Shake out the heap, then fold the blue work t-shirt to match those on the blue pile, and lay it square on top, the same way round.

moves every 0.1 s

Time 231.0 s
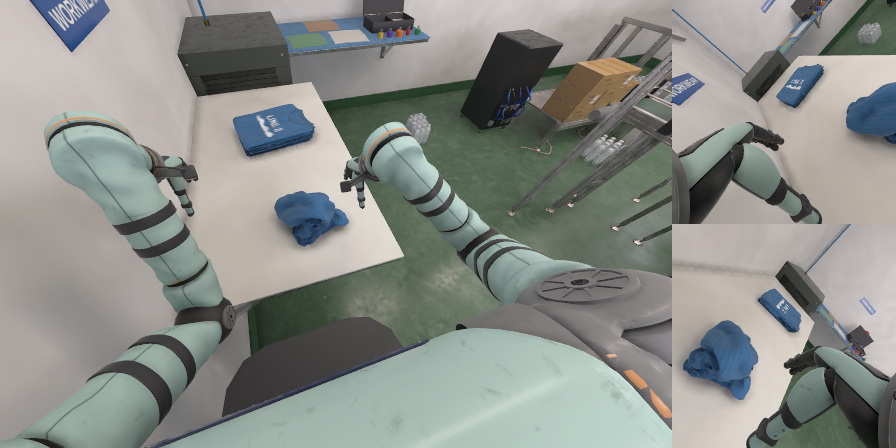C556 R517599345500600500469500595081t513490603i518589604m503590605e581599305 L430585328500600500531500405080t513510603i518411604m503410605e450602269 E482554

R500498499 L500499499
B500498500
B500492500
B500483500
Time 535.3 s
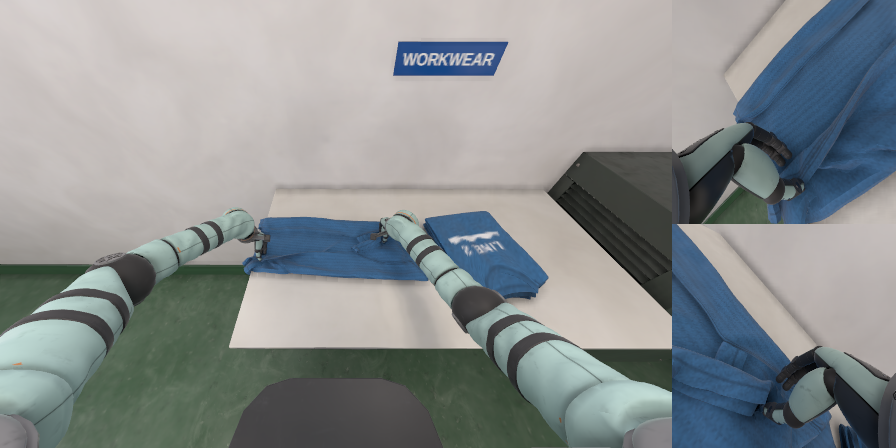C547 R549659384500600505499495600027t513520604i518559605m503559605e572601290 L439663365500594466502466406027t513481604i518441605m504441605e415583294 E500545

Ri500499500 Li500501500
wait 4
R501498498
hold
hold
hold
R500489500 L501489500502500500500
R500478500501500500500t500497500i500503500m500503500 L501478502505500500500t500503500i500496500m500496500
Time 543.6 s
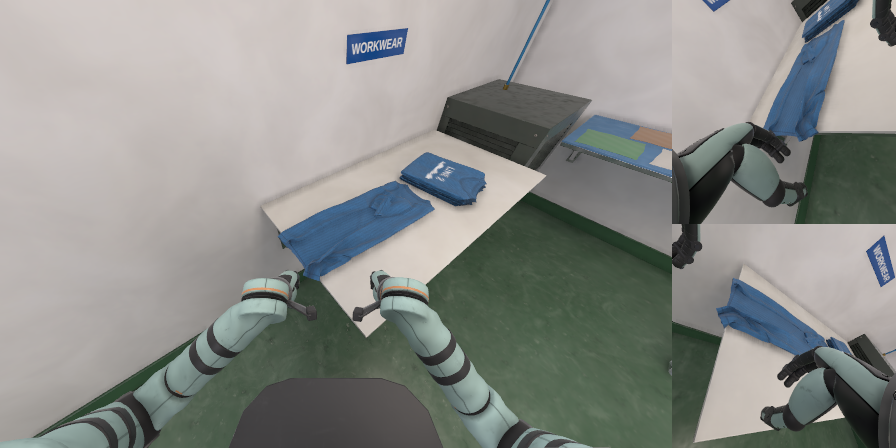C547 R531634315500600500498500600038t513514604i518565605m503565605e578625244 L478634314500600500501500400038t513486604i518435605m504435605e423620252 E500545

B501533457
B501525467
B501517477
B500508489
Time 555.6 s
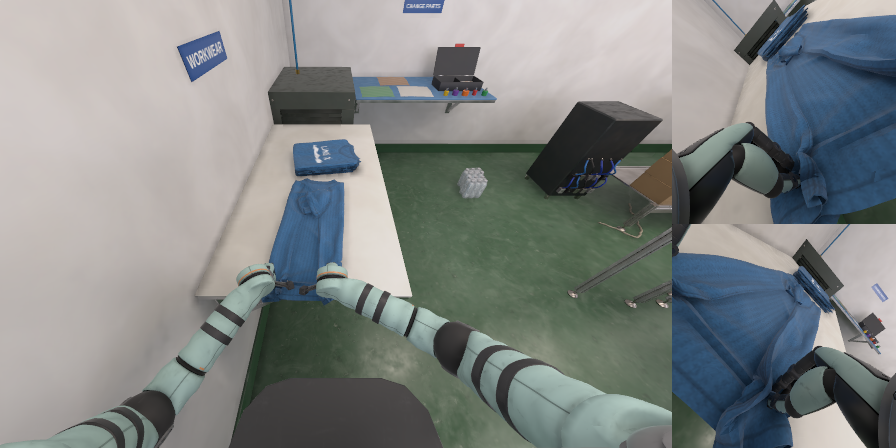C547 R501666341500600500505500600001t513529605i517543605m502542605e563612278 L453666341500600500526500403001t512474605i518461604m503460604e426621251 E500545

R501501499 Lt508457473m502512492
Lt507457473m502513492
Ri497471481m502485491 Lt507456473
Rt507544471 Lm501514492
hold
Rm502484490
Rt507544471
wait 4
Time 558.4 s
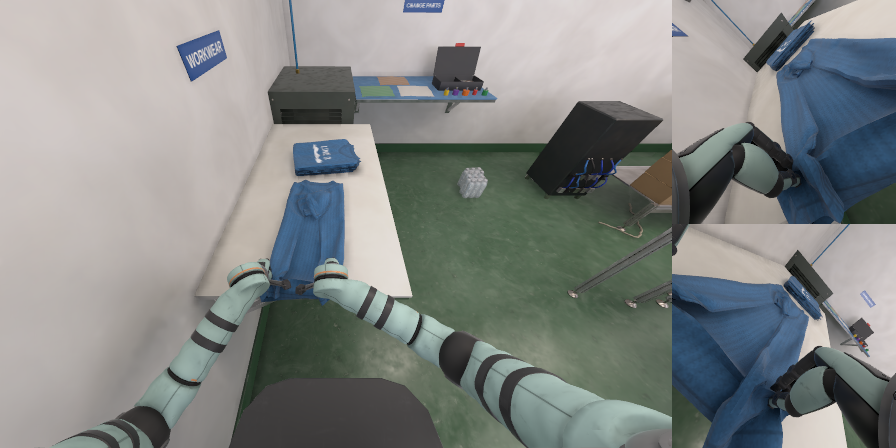C547 R501652337500600506506494600000t512529605i518542605m503542606e564614274 L453653336499600505525506403001t512474605i518462604m503460605e426622246 E500545

R501478492 L500478492502500501500
R500478492502499500500 L501478493503500501500
R500478493502499500500 L501478494503501501500e498500498
R501478494502500500500 L501478494502501501500e498500499
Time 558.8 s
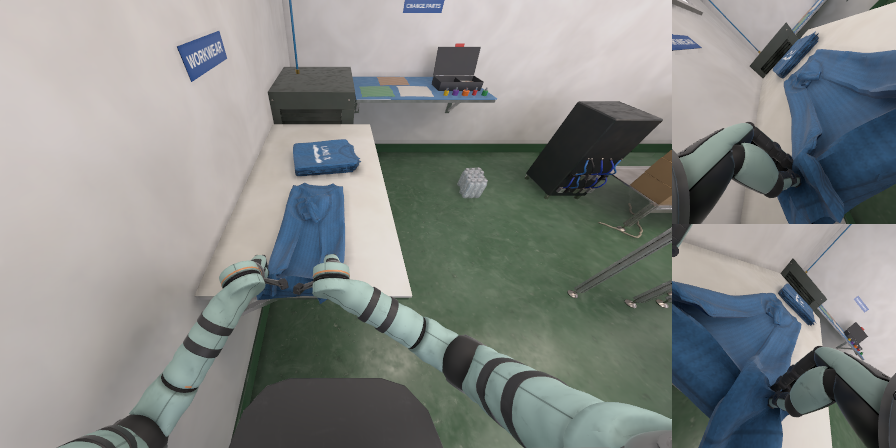C547 R501643334500600509505491599000t512530605i518542605m503542606e565615272 L453643334497600509524510403001t512474605i518462604m503460605e426622244 E500545

R500478494502500500500 L501478494502500501500e501501500
R500477495502500499500 L501477495
R501477496 L501477495501500500500
R501477495501500500500 L501477496
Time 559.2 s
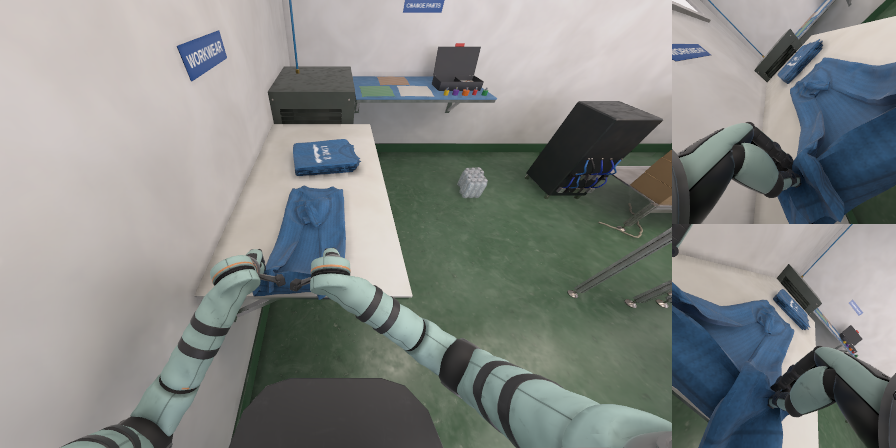C547 R501633333501599511505489599000t512530605i518542605m503542606e563616271 L453634332497599511524512404001t512474605i518462604m503460605e427623244 E500545

R500478495501500500500e495499500 L501477496501500501500
R500478496501500500500 L501477496
R500477497502500500500 L500477496501500501500
R501478497 L501478497
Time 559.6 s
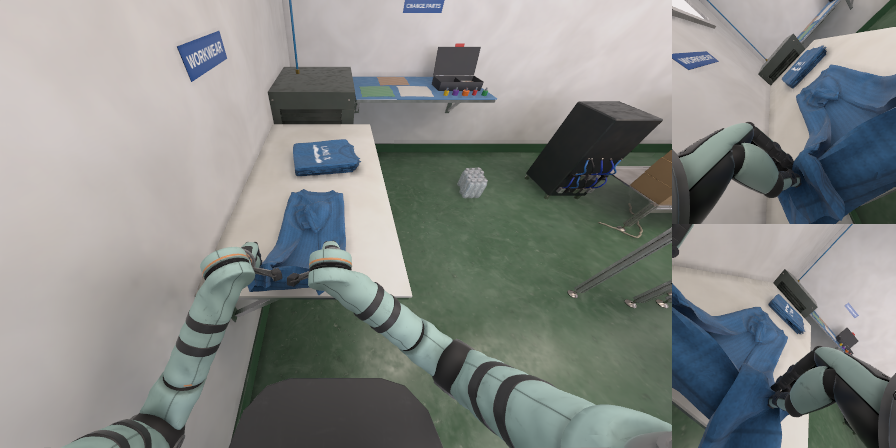C547 R501624332500599513505487599000t512530605i518542605m503542606e560616271 L453624331496599513524513404001t512474605i518462604m503460605e431623246 E500545

R500482497 L501482498501500500500e503499508
R500486498 L501486498e496498507
R501492499 L500492498
hold
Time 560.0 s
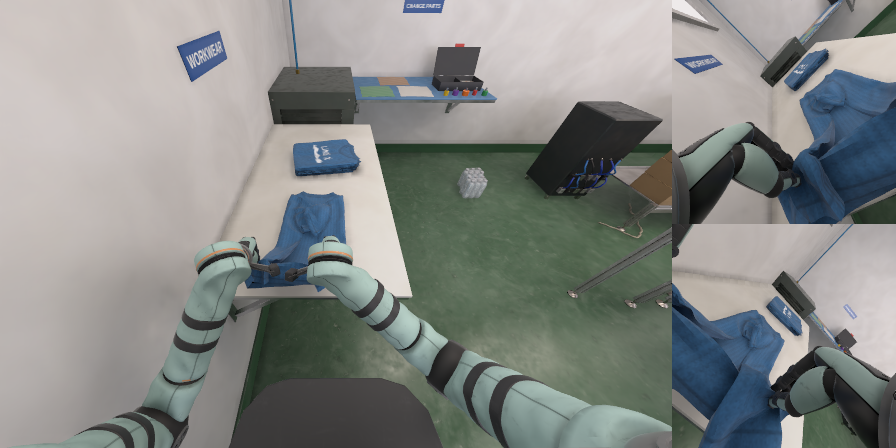C547 R501620331501599513505487599000t512530605i518542605m503542606e557616270 L453620330496599513524514404001t512474605i518462604m503460605e432623249 E500545

hold
R500498499501500500500
hold
R501499499
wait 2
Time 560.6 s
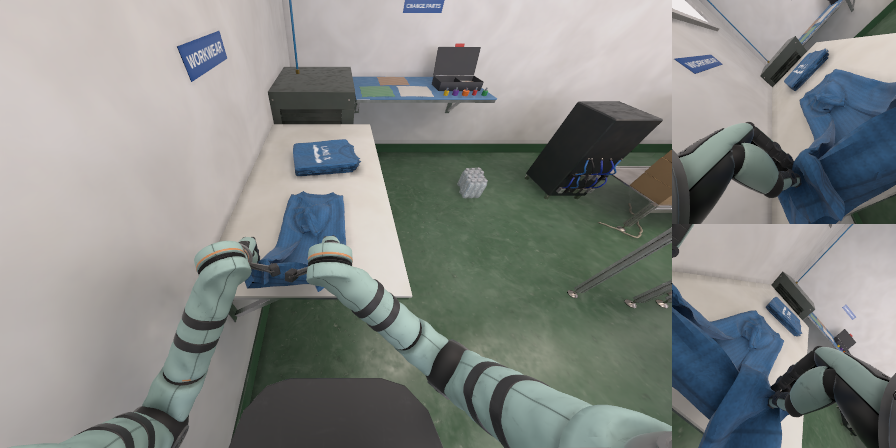C547 R501620331501599514505486599000t512530605i518542605m503542606e557616271 L453620330496599513524514404001t512474605i518462604m503460605e432623249 E500545

hold
L501498499
hold
R501498498
R501492498 L501493499501500500500
R501486498501500500500 L502486498502501500500
R501481498502500500500e498496507 L502480498502501501500e501498510
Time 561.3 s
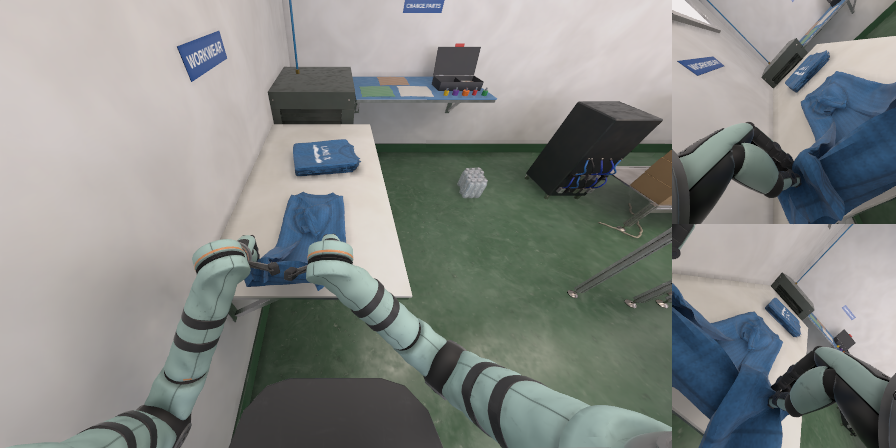C547 R501617331500599514505486599000t512530605i518542605m503542606e555616270 L454617330497599515523515404001t512474605i518462604m503460605e433623250 E500545

R502479498503500499500e501494511 L502477498502501501500e497496514
R503481498503500499500e500496508 L503480499503501501500e498496512
R503485498503500500500i496471481 L503485499503500501500e501498507
R503490500 L503490500
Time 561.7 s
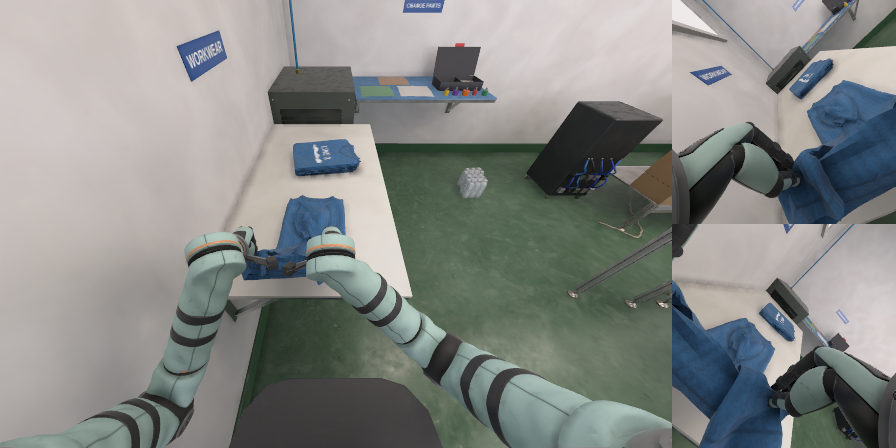C547 R502609330501598519505481598000t512530605i518542605m503542606e555614273 L454609330495598519522519404001t512474605i518462604m503460605e432621254 E500545

R503495502 L503495502501501500500
R503500509 L503500508499501500500
R503504515498500500500 L503504515497500499500
R503507516496500500500 L503506516497500499500
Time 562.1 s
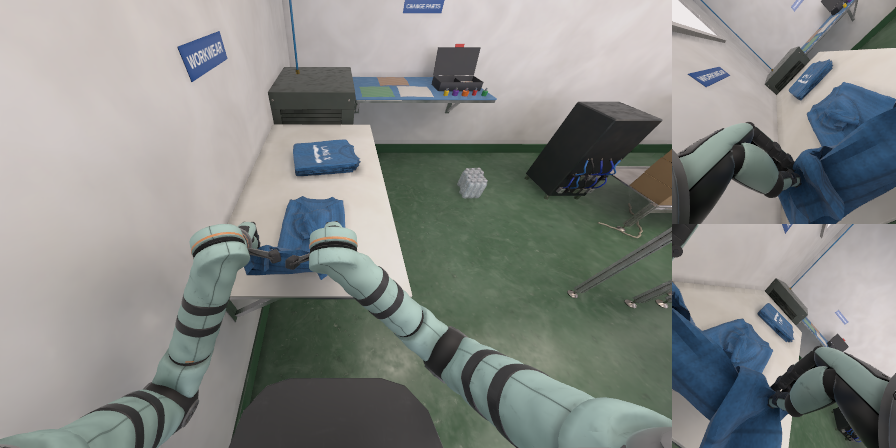C547 R503610335501598518505482598000t512530605i518542605m503542606e557612276 L455609334496598517522517404001t512474605i518462604m503460605e434620259 E500545

R503508514496500500500 L502508514497500500500
R502510511497500500500 L501509511497500500500
R502511509498500501500 L501511509497500499500
R502509507498500501500e509495508 L501510507498500499500
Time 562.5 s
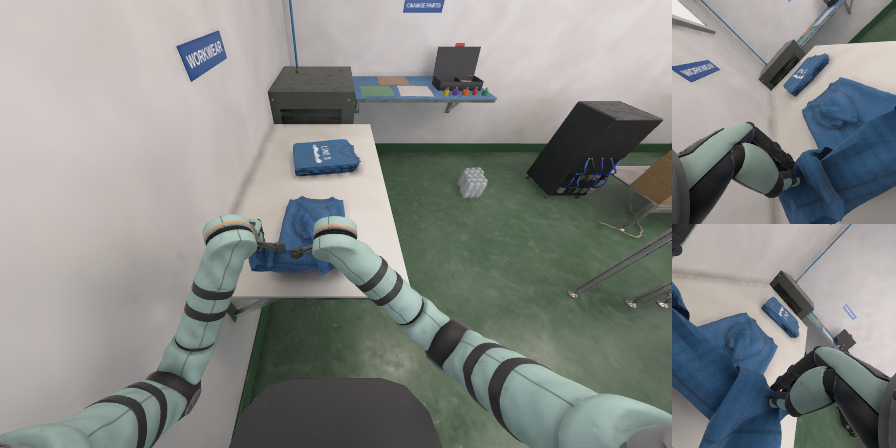C547 R504615340501599512505488599000t512530605i518542605m503542606e558611279 L456615340497599512522512403001t512474605i518462604m503460605e433619261 E500545

R501507504498500500500e508495509 L501507504499500499500
R501504502e505497505 L501503502
Re502499502
hold
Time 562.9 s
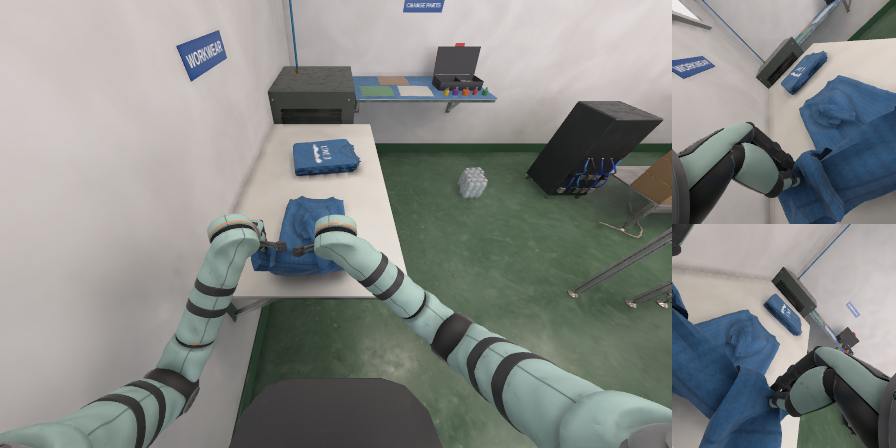C547 R504617342501599510505489599000t512530605i518542605m503542606e560609281 L456617341498599511522511403001t512474605i518462604m503460605e432619261 E500545

hold
hold
hold
L500499499
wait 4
B505500500
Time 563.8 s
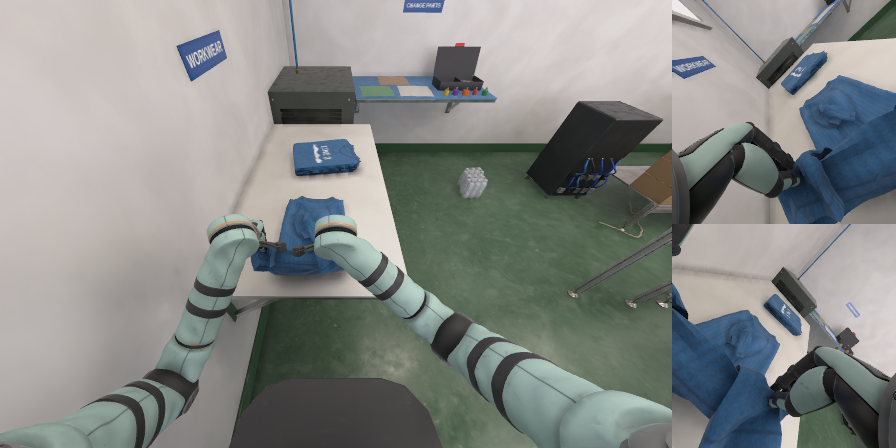C547 R504617342501599511505489599000t512530605i518542605m503542606e560609281 L456617341498599511522511403001t512474605i518462604m503460605e432619261 E500545

B516500500
B529500500
B541500500
B550500501
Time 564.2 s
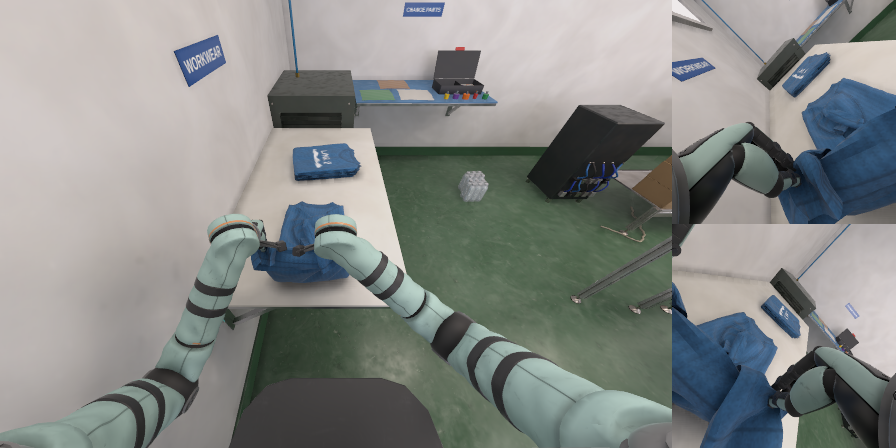C546 R504616343501599511505489599000t512530605i518542605m503542606e560609287 L456616343498599512522512403001t512474605i518462604m503460605e432619268 E500545

B555500501
B555500500
B551500500
B544500500
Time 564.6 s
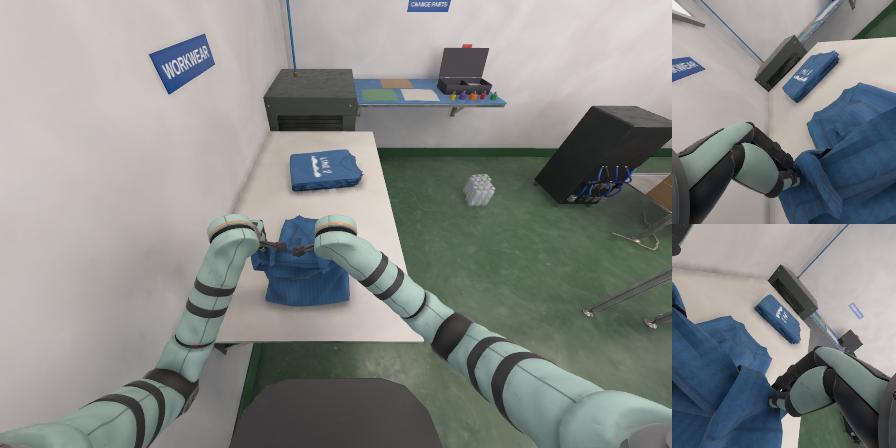C547 R504617341501599510505490599000t512530605i518542605m503542606e560609282 L456617341498599510522510403001t512474605i518462604m503460605e432619262 E500545

B534500500
B521500500
hold
hold
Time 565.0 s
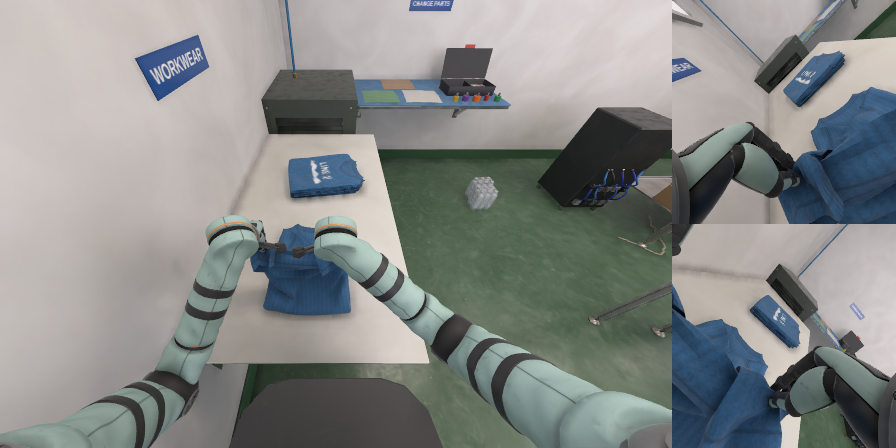C547 R504617340501599510505490599000t512530605i518542605m503542606e560609278 L456617339498599510522511403001t512474605i518462604m503460605e432619258 E500545

hold
hold
hold
hold
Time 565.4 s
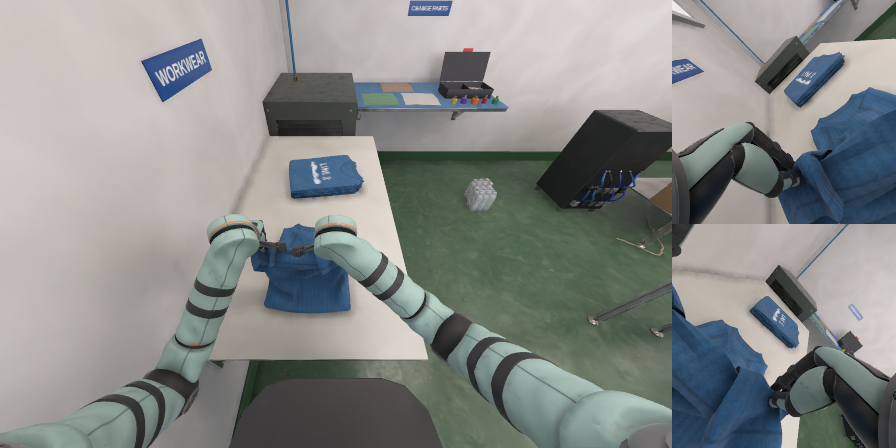C547 R504617342501599511505489599000t512530605i518542605m503542606e560609282 L456617342498599511522511403001t512474605i518462604m503460605e432619262 E500545

hold
hold
hold
hold
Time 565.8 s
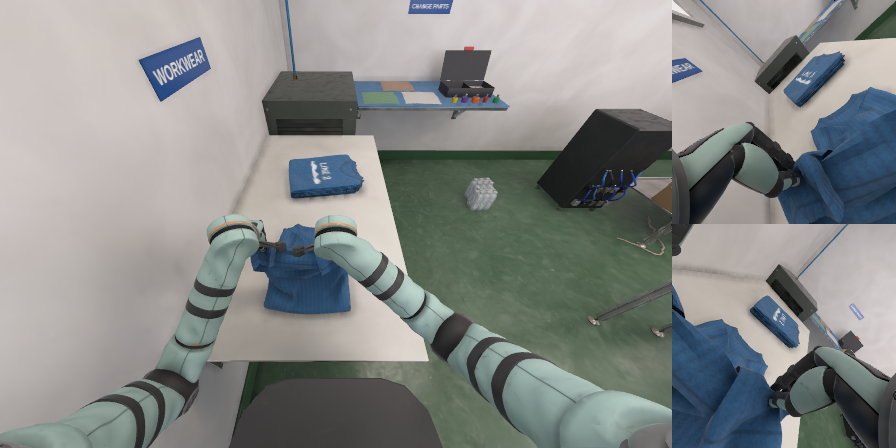C547 R504617342501599511505489599000t512530605i518542605m503542606e560609281 L456617341498599511522511403001t512474605i518462604m503460605e432619261 E500545

hold
hold
hold
hold
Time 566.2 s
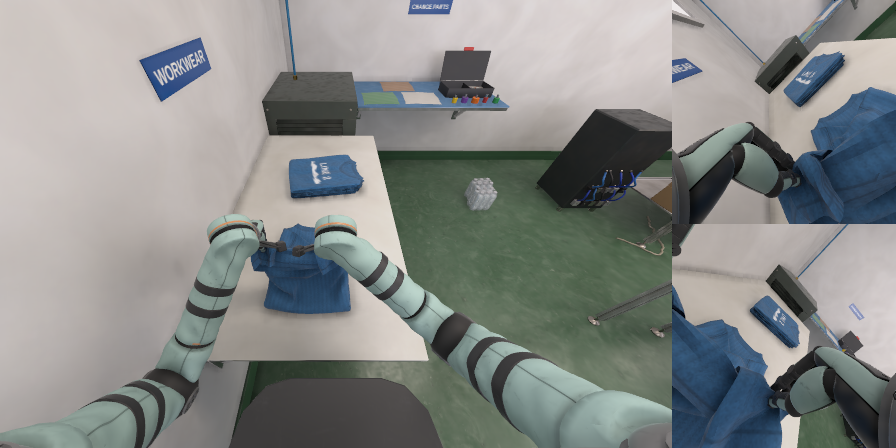C547 R504617342501599510505489599000t512530605i518542605m503542606e560609281 L456617341498599511522511403001t512474605i518462604m503460605e432619261 E500545

hold
hold
R502498505501499500500e508493509 L502499505
R503499512502498500500e517486518 L503499512500501500500
